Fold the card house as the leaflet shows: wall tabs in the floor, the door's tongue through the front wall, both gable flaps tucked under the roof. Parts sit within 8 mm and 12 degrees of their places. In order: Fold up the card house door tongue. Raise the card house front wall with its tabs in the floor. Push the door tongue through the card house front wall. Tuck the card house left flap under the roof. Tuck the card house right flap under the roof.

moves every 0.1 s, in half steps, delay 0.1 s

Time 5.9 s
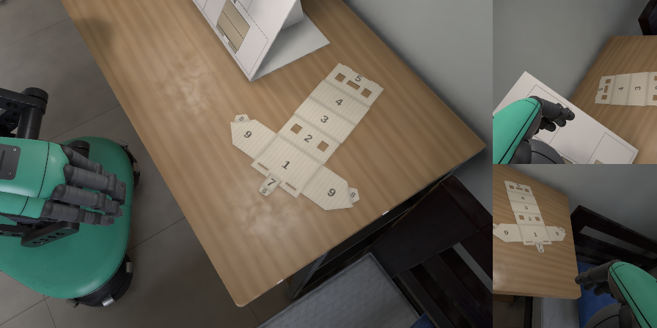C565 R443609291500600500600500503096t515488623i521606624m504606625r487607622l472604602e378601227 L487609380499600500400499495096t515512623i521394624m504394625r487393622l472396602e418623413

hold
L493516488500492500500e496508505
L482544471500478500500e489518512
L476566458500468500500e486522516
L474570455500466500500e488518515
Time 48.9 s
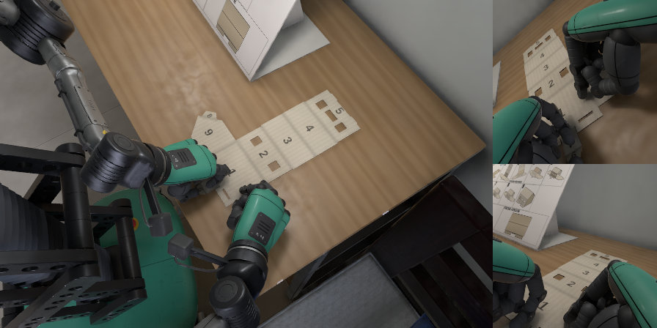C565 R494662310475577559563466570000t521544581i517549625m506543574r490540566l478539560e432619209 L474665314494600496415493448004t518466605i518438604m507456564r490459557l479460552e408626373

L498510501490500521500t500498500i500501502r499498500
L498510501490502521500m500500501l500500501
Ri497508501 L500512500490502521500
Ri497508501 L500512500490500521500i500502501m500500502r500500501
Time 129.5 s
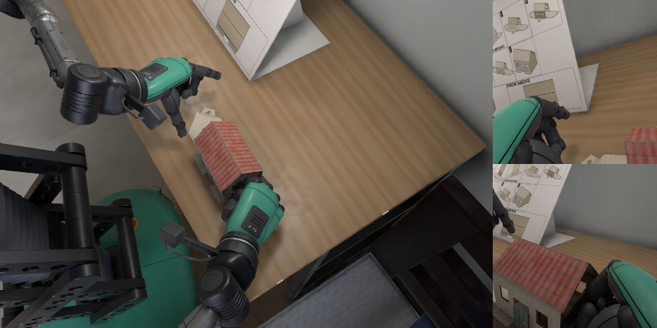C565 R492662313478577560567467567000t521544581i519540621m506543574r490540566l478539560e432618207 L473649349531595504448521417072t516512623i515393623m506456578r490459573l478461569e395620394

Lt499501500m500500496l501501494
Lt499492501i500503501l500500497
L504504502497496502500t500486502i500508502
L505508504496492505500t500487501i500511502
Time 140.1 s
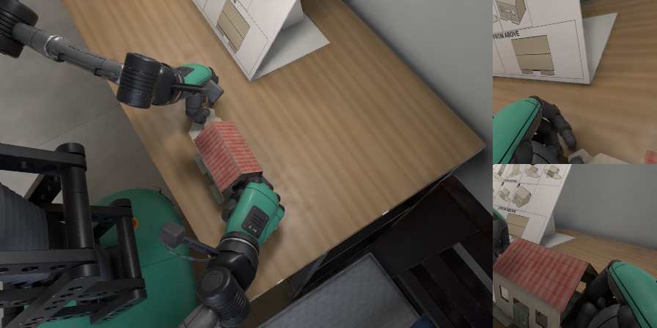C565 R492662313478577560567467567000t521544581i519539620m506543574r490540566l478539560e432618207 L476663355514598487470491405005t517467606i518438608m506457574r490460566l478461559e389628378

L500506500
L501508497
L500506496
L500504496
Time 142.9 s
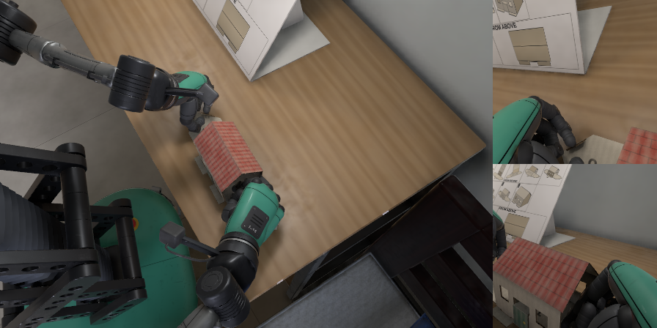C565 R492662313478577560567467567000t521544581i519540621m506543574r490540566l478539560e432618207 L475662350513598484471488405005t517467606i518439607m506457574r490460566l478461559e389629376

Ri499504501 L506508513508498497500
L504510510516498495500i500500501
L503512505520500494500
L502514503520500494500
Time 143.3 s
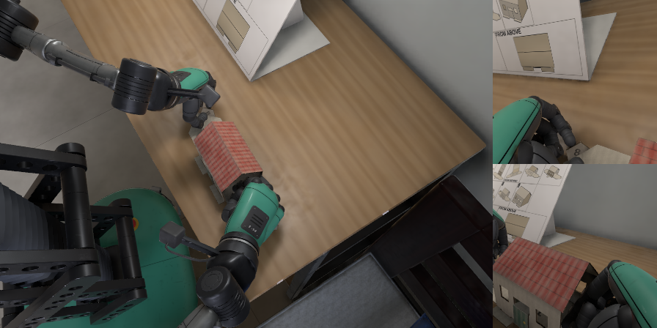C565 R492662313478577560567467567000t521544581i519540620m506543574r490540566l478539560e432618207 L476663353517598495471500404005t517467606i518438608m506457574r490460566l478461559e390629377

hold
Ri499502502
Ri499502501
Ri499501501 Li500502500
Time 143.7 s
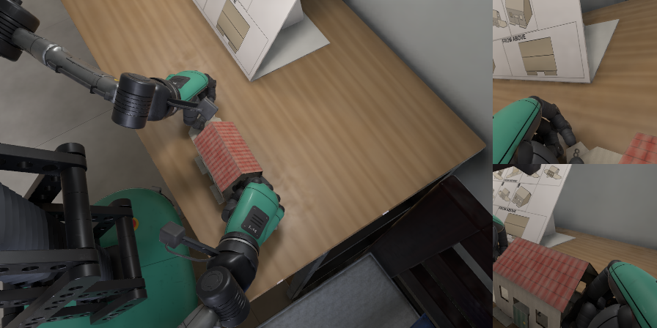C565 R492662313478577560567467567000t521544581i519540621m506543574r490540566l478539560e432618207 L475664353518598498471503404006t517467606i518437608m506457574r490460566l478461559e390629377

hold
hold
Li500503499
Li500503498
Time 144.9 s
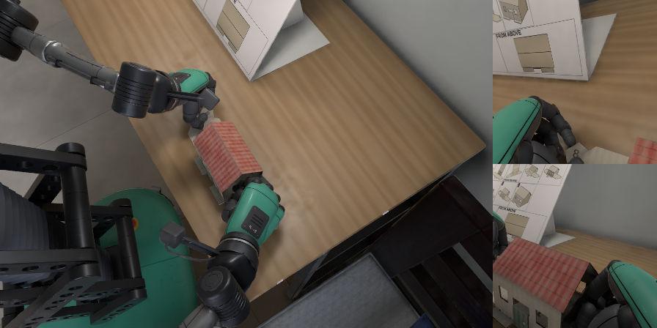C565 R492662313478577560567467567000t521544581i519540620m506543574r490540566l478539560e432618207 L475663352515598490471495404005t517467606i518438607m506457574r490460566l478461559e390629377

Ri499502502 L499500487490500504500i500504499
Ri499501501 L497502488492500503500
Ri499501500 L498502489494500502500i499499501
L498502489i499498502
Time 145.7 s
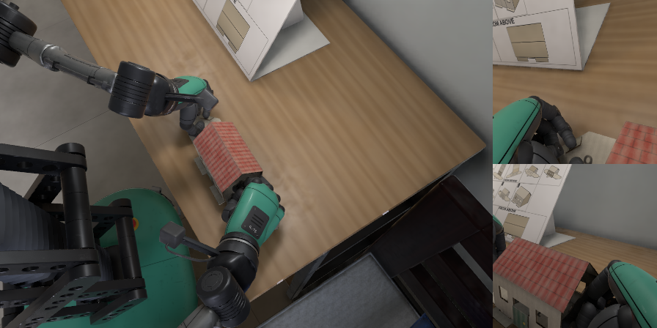C565 R492662313478577560567467567000t521544581i519540620m506543574r490540566l478539560e432618207 L474664347514598484471488405004t517467606i518440607m506457574r490460566l478461559e389630374

Ri500499500 L501508497i499498501
hold
Li499499501
Ri499501500 L500496500
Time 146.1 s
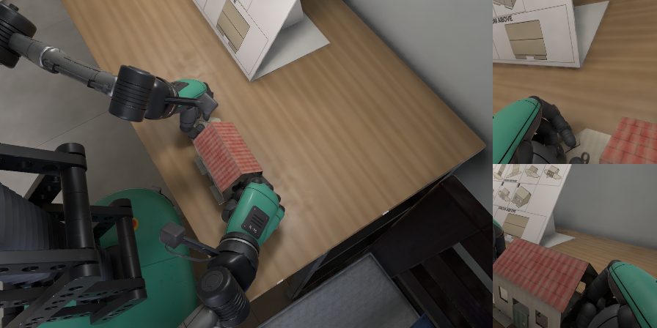C565 R492662313478577560567467567000t521544581i519539621m506543574r490540566l478539560e432618207 L474664346514598484471488405005t517467606i518439608m506457574r490460566l478461559e389630374

Ri499502501 L501490502
Ri499503501 L503484505
L504482507
L505486511503500501500
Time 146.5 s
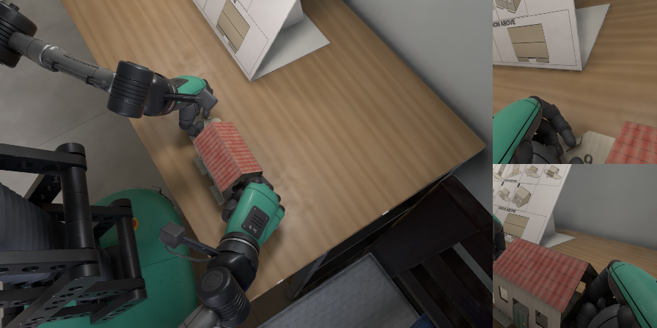C565 R492662313478577560567467567000t521544581i519540620m506543574r490540566l478539560e432618207 L474661347514598484471488405005t517467606i518437609m506457574r490460566l478461559e389630374

L507492515506500498500i500501499
L509500518512500497500
L507510519514500496500e505496516
Ri499502501 L505518516516500495500
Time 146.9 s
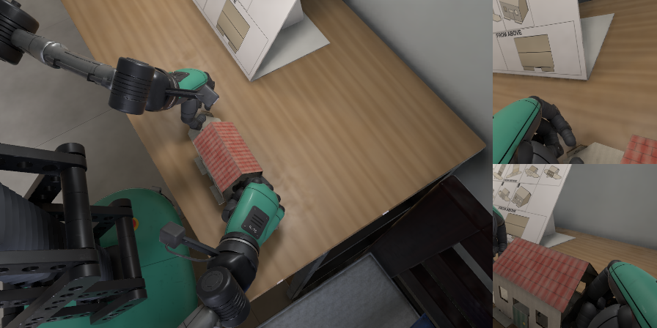C565 R492662313478577560567467567000t521544581i519540620m506543574r490540566l478539560e432618207 L475661351515598491471496404005t517467606i518438608m506457574r490460566l478461559e390629376

L504522510516500495500
Ri499501501 L503516505511500498500
L501506502504500500500
hold
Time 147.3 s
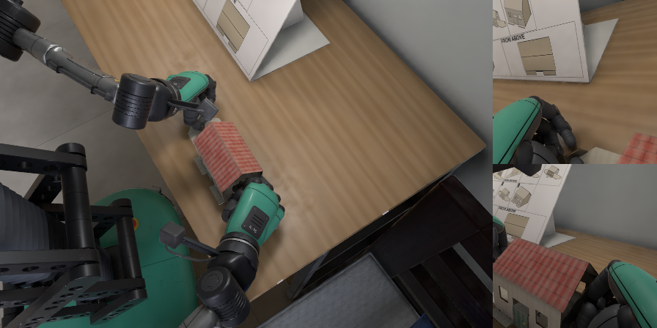C565 R492662313478577560567467567000t521544581i519539621m506543574r490540566l478539560e432618207 L476664353518598498471504404005t517467606i518438608m506457574r490460566l478461559e390629377

hold
Ri499502501 Lt500498500i500503500
Ri499503501 Lt500496500i500505500
hold
Ri499504501 Lt500497500i501505500
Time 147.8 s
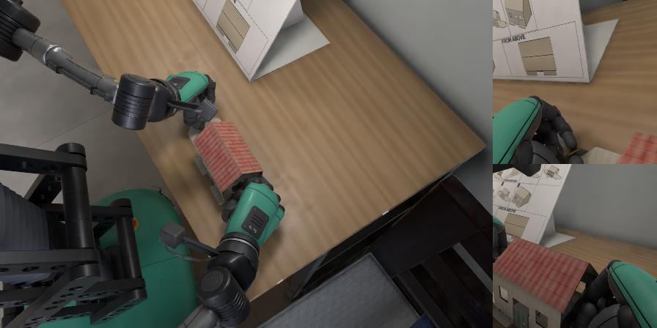C565 R492662313478577560567467567000t521544581i519539621m506543574r490540566l478539560e432618207 L475664353518598498471504404000t517464606i518442608m506457574r490460566l478461559e390629377

Li501505500
Li501505500
Lt500498500i500504499
Lt500497500
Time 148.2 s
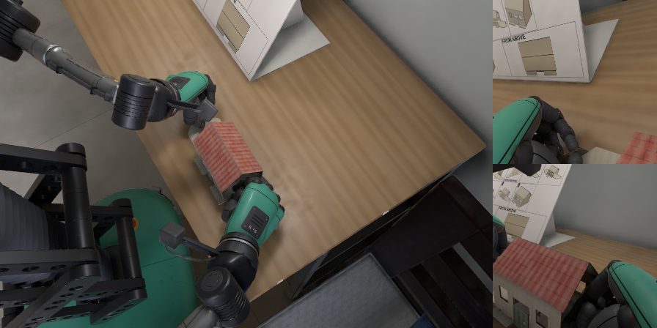C565 R492662313478577560567467567000t521544581i519540620m506543574r490540566l478539560e432618207 L475664353518598498471504404000t517463606i519447608m506457574r490460566l478461559e390629377

Ri499502502 Lt500500499i500501499
Ri499501501 Lt501498498i501503498m500500499r500500499
Ri500500501 Lt501496497i501506497m500500497r500500497l501500497
R499516498 Lt501495498i501506497m500500497
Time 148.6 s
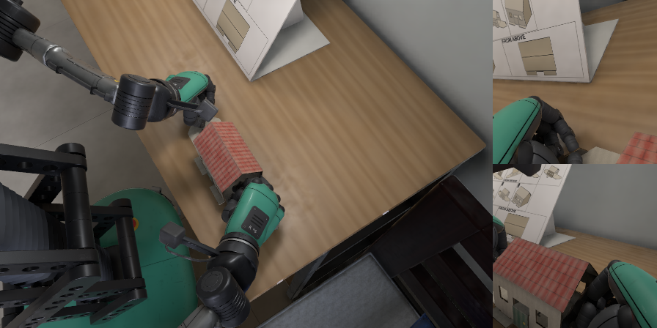C565 R492662313478577560567467567000t521544581i519539621m506543574r490540566l478539560e432618207 L475664353518598498471504404000t518462606i519449607m506457572r490460564l479461558e390629377

Lt500494497m500500497r500500497
Ri499502500 L501496497503502498500m500500497r500500497l501500498
Ri499503501 L500490496508506495500i501506497m500500497l501500498
Ri500499500 L500482493511514491500m500500497r500500497l500500498
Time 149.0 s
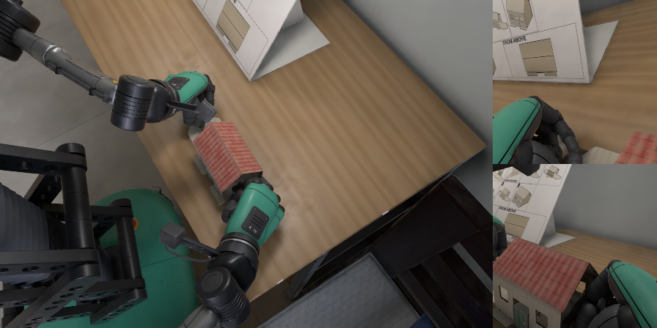C565 R492662313478577560567467567000t521544581i519539621m506543574r490540566l478539560e432618207 L475663352519598501469507405000t517462606i519449608m506457568r490460561l479461555e390629378

Ri499502501 L504476491511520491500
Ri499502501 L506472487511524488500m500500497r500499497l500500498
Ri499503501 L509470485511526488500
L510470482510528486500
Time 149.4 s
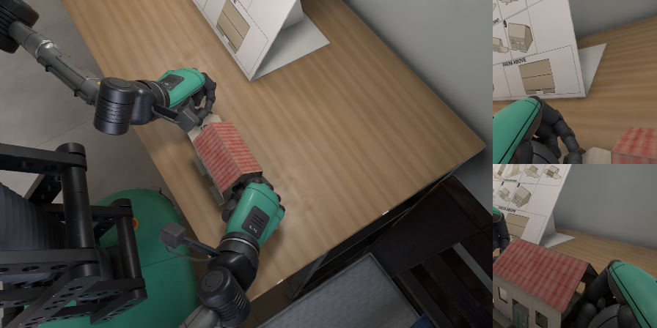C565 R492662313478577560567467567000t521544581i519539621m506543574r490540566l478539560e432618207 L477658350528596505456518412000t518462606i519448609m507457565r491459558l479461553e389627382

Ri499504502 L512474478510528486500m500499498r499499499l500499499
Ri498505502 L513476475509528485500
L514480474509530485500e503486527
L514484474508528486500t500495498i502509494m500499499r500499499l500499499e503486527
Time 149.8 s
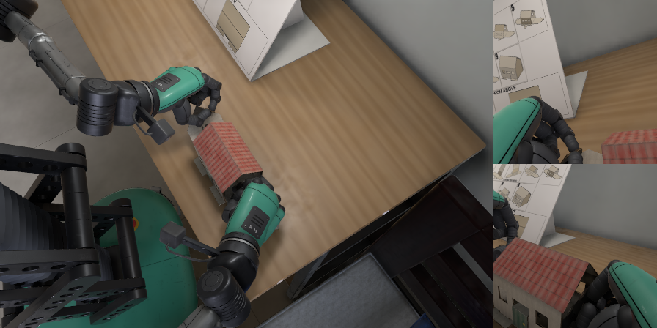C565 R492662313478577560567467567000t521544581i519539621m506543574r490540566l478539560e432618207 L479652346539592506441529424000t518462606i519446610m507456563r490459557l478460552e389625387

Ri498505502 L514488477506524487500e502488522
L512492481505520490500
L509496485502516492500
L505498490
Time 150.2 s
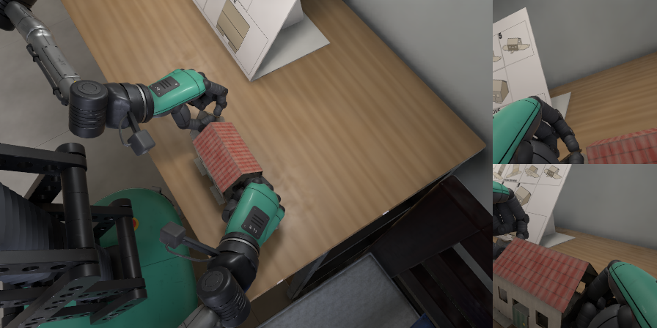C565 R492662313478577560567467567000t521544581i519540621m506543574r490540566l478539560e432618207 L482649342547588503434538435000t519462607i519447609m507455562r490458556l478459551e390623391

hold
L501502497500502500500
hold
hold
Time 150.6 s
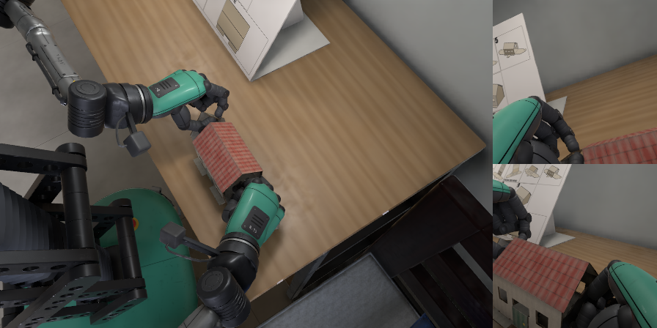C565 R492662313478577560567467567000t521544581i519539620m506543574r490540566l478539560e432618207 L482649342548588503433538436000t519462607i519447609m507455562r490458556l478459551e389623391

L502500499500500500500
Lt498494497r500499500l500499500
hold
hold
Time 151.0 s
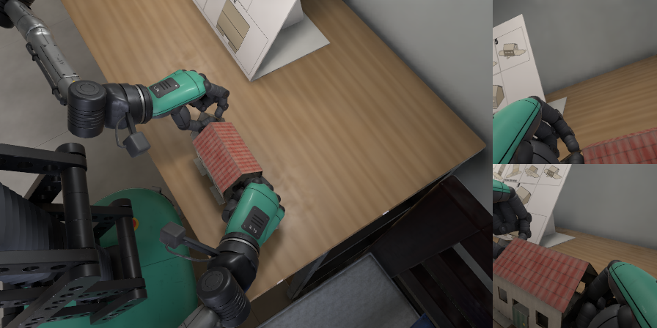C565 R492662313478577560567467567000t521544581i519540621m506543574r490540566l478539560e432618207 L482649342548588503433538436000t518462607i519447609m507455562r490457556l478458551e390623391

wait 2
Ri499504502
hold
Li502508495
Lt500497499i501504498
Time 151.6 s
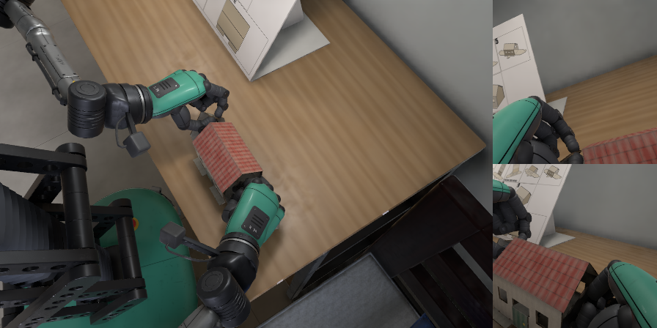C565 R492662313478577560567467567000t521544581i519539621m506543574r490540566l478539560e432618207 L482649342548588503433538436000t518463607i520447609m507455562r490457556l478458551e389623391

L502502499t500500499i499500500
L502502499498500501500t500501499i499499500
Lt500502500i499498500
Lt500502500i499498500
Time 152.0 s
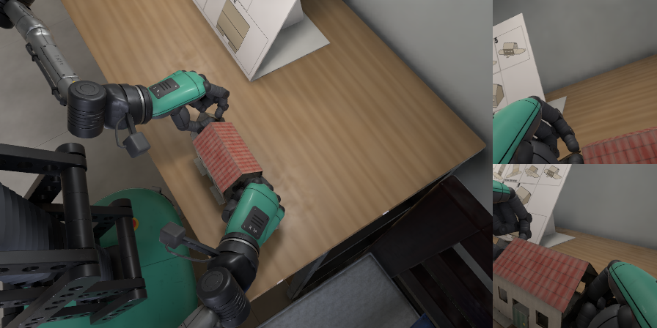C565 R492662313478577560567467567000t521544581i519540621m506543574r490540566l478539560e432618207 L482649341547588502433538436000t517465607i519445609m507455562r490457556l478458551e389623391

Lt500503500i499497500
Lt500504500i499493500m500501505r500502504l500500502
Lt500502500i499494499m500501506r500501504l501502505
Lm500500506r500503504l501504504
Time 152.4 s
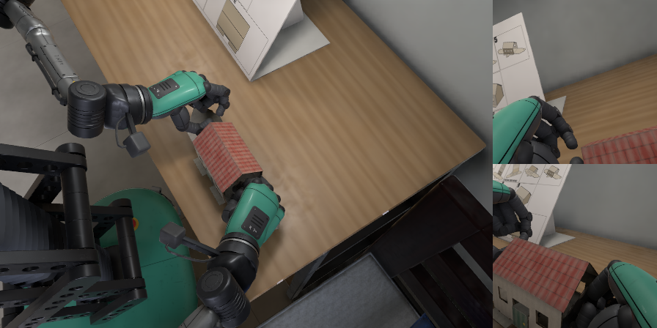C565 R492662313478577560567467567000t521544581i519540621m506543574r490540566l478539560e432618207 L482649341547588502433538436006t517468607i518439609m507456566r490459559l478459554e389623391

Lm500500506r500501505l501502504
L501500502m500501505r500501505l500500503
Lm500500502r500499503l500499503
Li500501500m500500502r500500502l500500502
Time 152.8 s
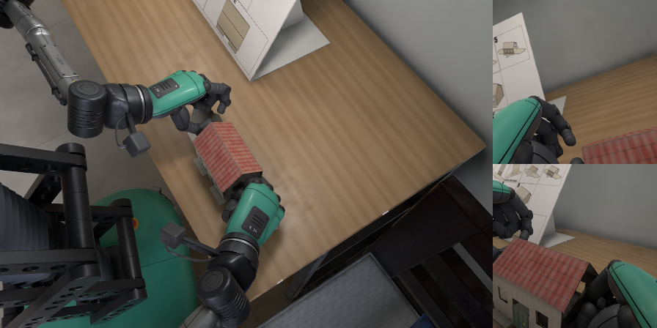C565 R492662313478577560567467567000t521544581i519540621m506543574r490540566l478539560e432618207 L482649341547588502433538436006t517468607i518438608m507456572r490460565l478460559e389623391

L503500501
L504494510498508497500
L505484527496522493500
L504478540494532490500
L505474542494536487500
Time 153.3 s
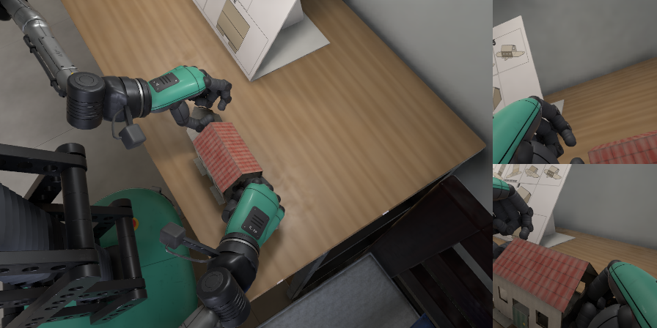C565 R492662313478577560567467567000t521544581i519540621m506543574r490540566l478539560e432618207 L483647345550586496428539442006t517468607i518438608m507456574r490460566l478461559e385616401

L504482536495536489500
L502494529496536490500
L501510523499536491500
L498520520502538492500
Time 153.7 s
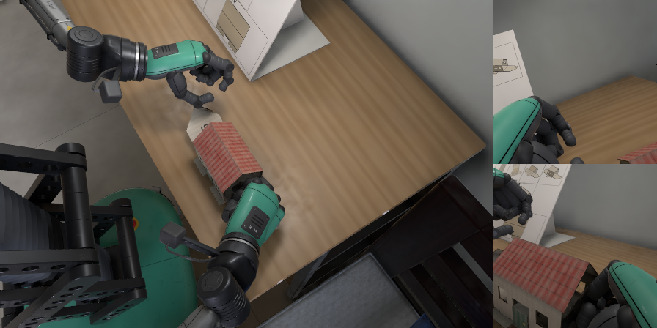C565 R492662313478577560567467567000t521544581i519539621m506543574r490540566l478539560e432618207 L483644351554582480419543461006t517468607i518438608m507456574r490460566l478461559e379602413

L499526517505538492500
L499528517505536492500e490464521
L500528514505536492500
L500528514503538493500
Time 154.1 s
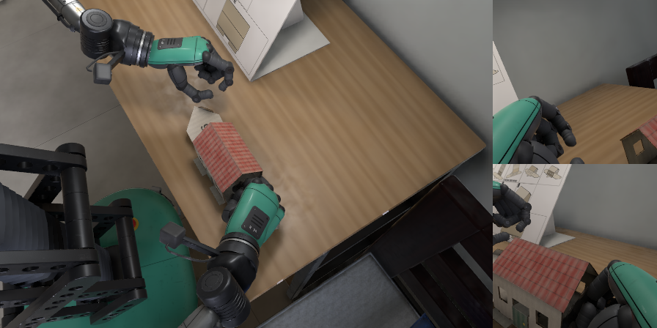C565 R492662313478577560567467567000t521544581i519539621m506543574r490540566l478539560e432618207 L483649354551580468414549485006t517468607i518438608m507456574r490460566l478461559e377595418

L498522511502528496500
L499512506502514499500
hold
hold
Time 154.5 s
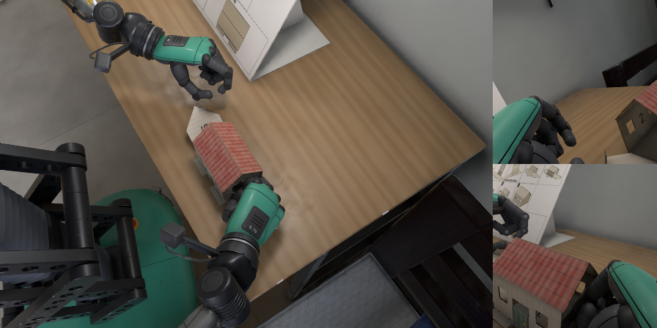C565 R492662313478577560567467567000t521544581i519539621m506543574r490540566l478539560e432618207 L482653355547579462414552501006t517468607i518438608m507456574r490460566l478461559e375595418

L502502499
L497508495500498500500
L492514491500496500500
Ri498505502 L491514486
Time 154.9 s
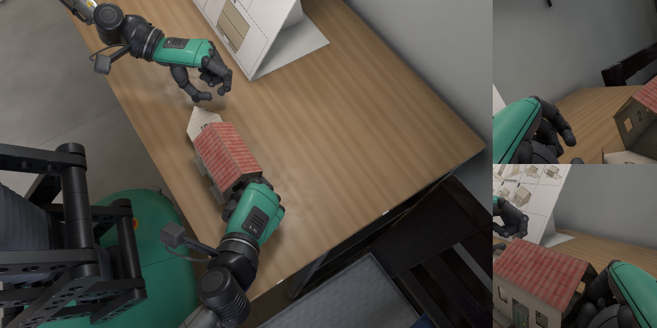C565 R492662313478577560567467567000t521544581i519539621m506543574r490540566l478539560e432618207 L481654354548579462414552499006t517468607i518438608m507456574r490460566l478461559e374596417

L494514483
L493512478
L495506477
L499492477
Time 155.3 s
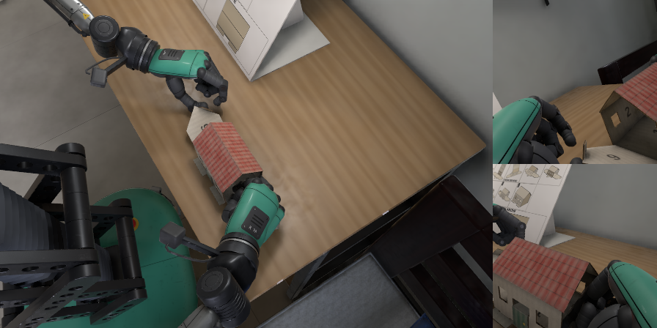C565 R492662313478577560567467567000t521544581i519540621m506543574r490540566l478539560e432618207 L479656350548579463414552499006t517468607i518438608m507456574r490460566l478461559e374599415

Ri499504502 L506480475
L508476479
Ri499503502 L509480480
L508484483
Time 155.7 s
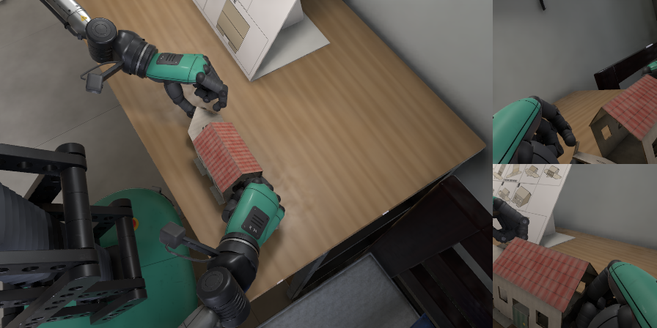C565 R492662313478577560567467567000t521544581i519539621m506543574r490540566l478539560e432618207 L480652345548579463414552499006t517468607i518438608m507456574r490460566l478461559e377599416

L507486481
L507490481
L505494482
Ri499504502 L503498486
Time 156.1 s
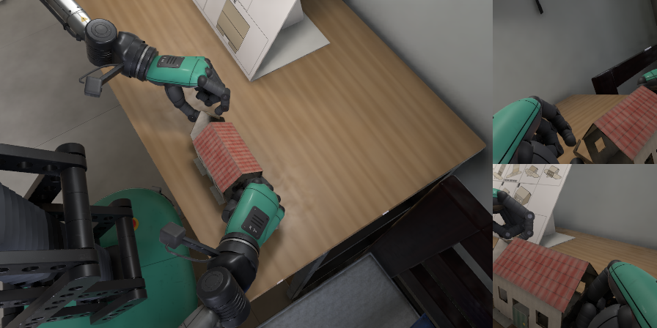C565 R492662313478577560567467567000t521544581i519539621m506543574r490540566l478539560e432617207 L481650342548579463414552499006t517468607i518438608m507456574r490460566l478461559e379600415

Ri499505502 L502500489t501500499
L502502492
Ri498506502 L502502492
Ri498506502
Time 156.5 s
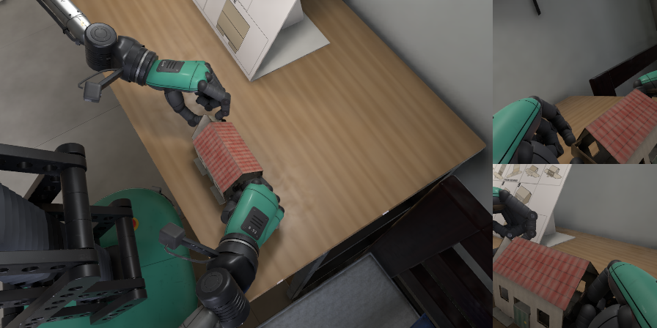C565 R492662312478577560566467567000t521542581i518541622m506543574r490540566l478539560e432617207 L481650340548579463414552499006t518468606i518438608m507456574r490460566l478461559e380601414

Ri498507502 L504500495
Ri498508502 L504498495i500500499
Ri498508502 L504498495
Ri498509503
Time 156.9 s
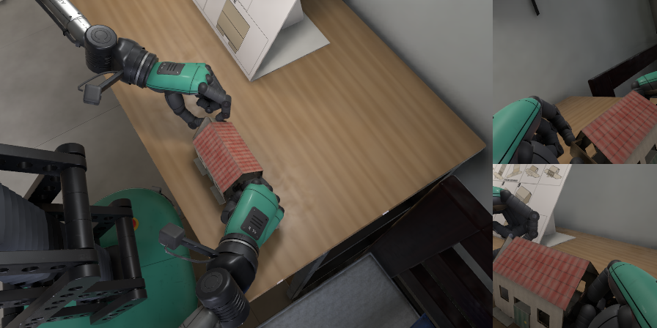C565 R492662312478577560566467567000t521542581i518541622m506543574r490540566l478539560e432617207 L482650338548579463414552499006t518468606i518438608m507456574r490460566l478461559e380602414

Ri497510503 L505500497
hold
Ri497511503 L503500498t500500501
Ri497512503 Li500501501
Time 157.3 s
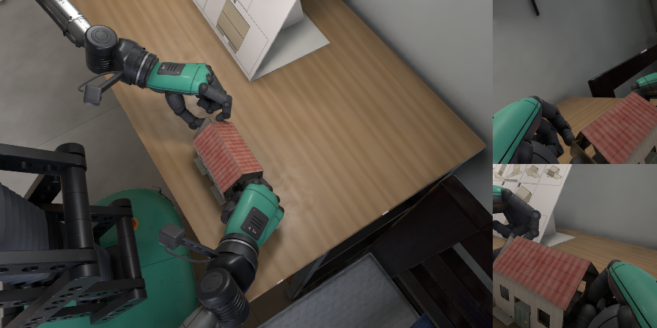C565 R492662312478577560566467567000t521543581i518542623m506543574r490540566l478539560e432617207 L482649338548579463414552499006t518468607i518438607m507456574r490460566l478461559e381602414

hold
Ri497513504
L505500497
Ri497513504 L507498496t500499500
Ri496516504 L508496497i500500501
Ri496517504 L510492501i500499501
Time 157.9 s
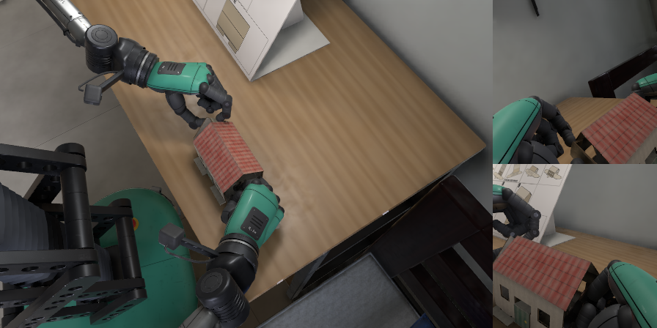C565 R492662312478577560566467567000t521544581i518543623m506543574r490540566l478539560e432617207 L482649338548579463414552499006t517468607i518439608m507456574r490460566l478461559e381602414

Ri496517504 L512492500t500499499
Ri496515503 L510496496
L506498494
L506500494
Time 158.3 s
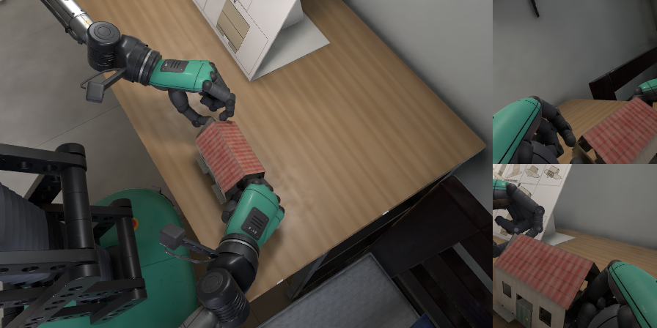C565 R492662312478577560566466567000t521544581i517550625m506543574r490540566l478539560e432617207 L484647338548579463414552499005t517468606i518439608m507456574r490460566l478461559e382601414

L505500492e510500501
Ri497512502 L505502492
Ri497511502
L504504495t501500500i500498501
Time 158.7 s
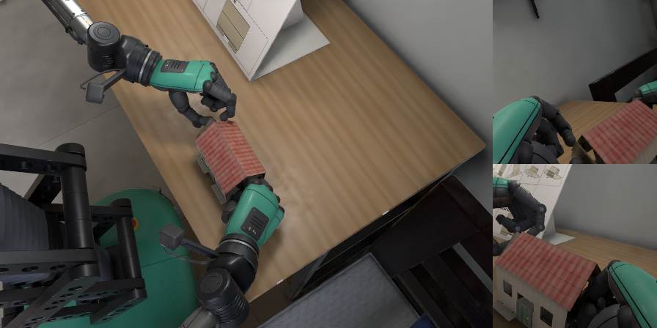C565 R492662312478577560566466567000t521544581i517550625m506543574r490540566l478539560e432617207 L484647337549579463415552499005t517467606i518439607m507456574r490460566l478461559e383601415

hold
Ri497510502 Li499498501
L503504498
Ri497509502 L502504506i499499502
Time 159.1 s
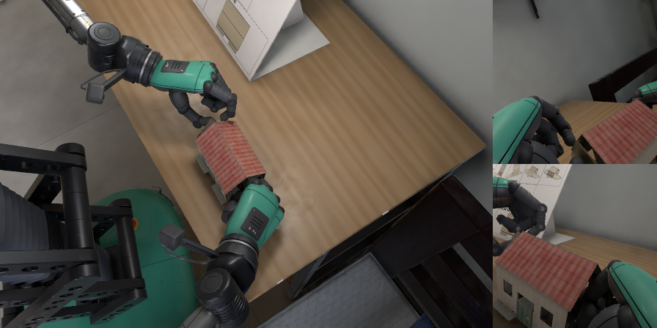C565 R492662312478577560566466567000t521544581i517550625m506543574r490540566l478539560e432617207 L484647337549579463415552499005t518467606i518438607m507456574r490460566l478461559e383601415

L498504515t500501501
Ri498508502 L496504527
Ri498507501 L492506536
Ri498505501 L489506542i500501499
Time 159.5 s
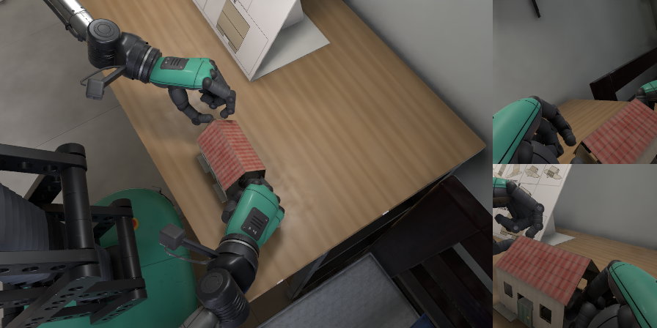C565 R492662313478577560566466567000t521544581i516557627m506543574r490540566l478539560e432618207 L483648342548579462414552499006t518468607i518438609m507456574r490460566l478461559e380599416

Ri498502500 L489506542
R497514499 L493504526
Ri499498499
R497516499i500495499 L501502502
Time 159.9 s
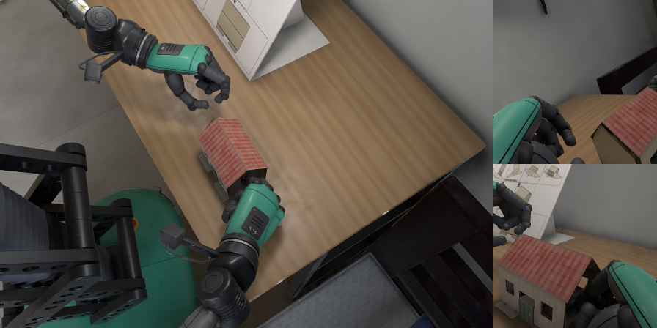C565 R492662313479577560566466567000t521544581i515559627m506543574r490540566l478539560e432618207 L481648347548579462414552499006t518468607i518438608m507456574r490460566l478461559e377595418

Ri500494499
Ri500492498 L503500498
Ri500493498 L513498487
Ri500492498 L523496476500502500500
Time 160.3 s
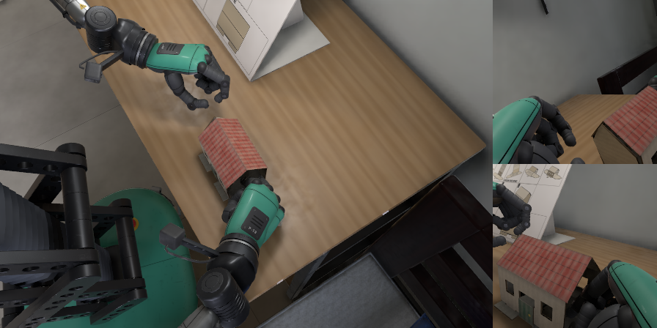C565 R492662313479577561566466567000t521544581i516558627m506543574r490540566l478539560e432618207 L481648347548579463414552499006t518468607i518438608m507456574r490460566l478461559e378596417

Ri501491498 L525496472
Ri501490497 L522496474500502500500
Ri501489497 L514498481500502500500
R496518498i501488497 L509498487
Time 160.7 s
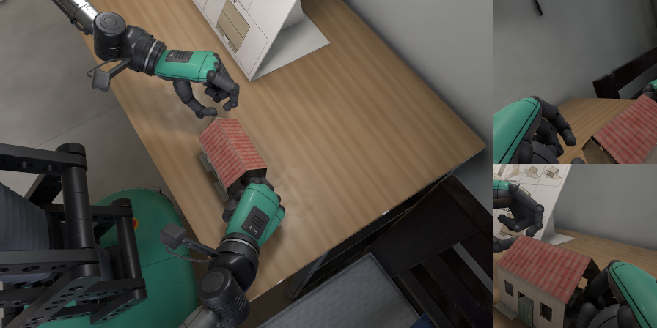C565 R492662313479577561566466566000t521544581i516557627m506543574r490540566l478539560e432618207 L486647342548579462415552500006t518468607i518438608m507456574r490460566l478461559e383600416

Ri502487496 L504498491
Ri502487496 L504498491
Ri502486496 L505500490
Ri502485495 L505500490
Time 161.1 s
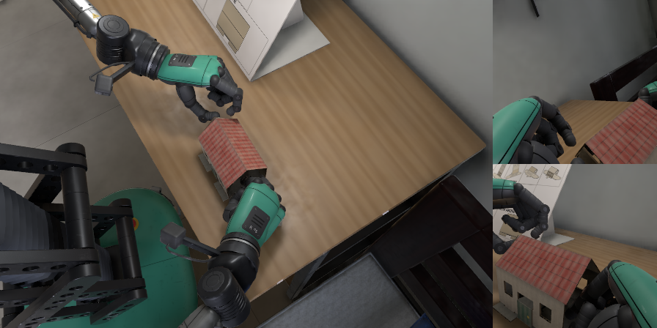C565 R493662313479577561566466566000t521544581i516555626m506543574r490540566l478539560e432618207 L487647340548579462414552501007t517469607i518438608m507456574r490460566l478461559e384601415

Ri503484495
Ri502486495 Lt500499499
Ri502488495 Lt500498499
hold
